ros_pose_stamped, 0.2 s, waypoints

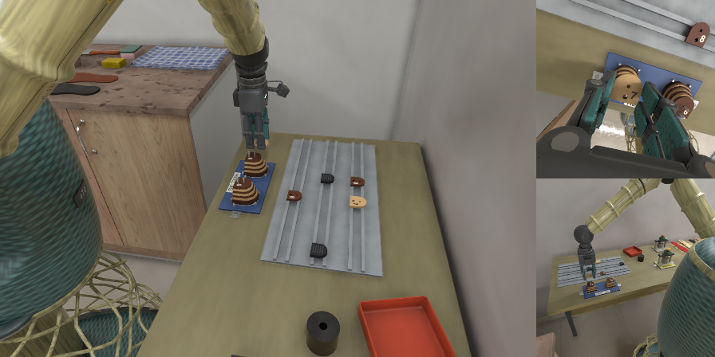R 566 228 111, 2 0 -100, -29 -96 0, 37. Base. Camera 535 -573 591, 5 79 -61, 99 -10 -4
pose: {position: {x: 0.5655, y: 0.2281, z: 0.1108}, orientation: {x: 0.990, y: -0.144, z: 0.008, w: 0.000}}
gripper: {position: 0.0372}
base: {forward: 0.0000, left: 0.0000, turn_left: 0.000}

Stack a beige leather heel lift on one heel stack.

pose: {position: {x: 0.5608, y: 0.2284, z: 0.1084}, orientation: {x: 0.990, y: -0.144, z: 0.005, w: 0.001}}
gripper: {position: 0.0314}
base: {forward: -0.0001, left: 0.0000, turn_left: 0.000}
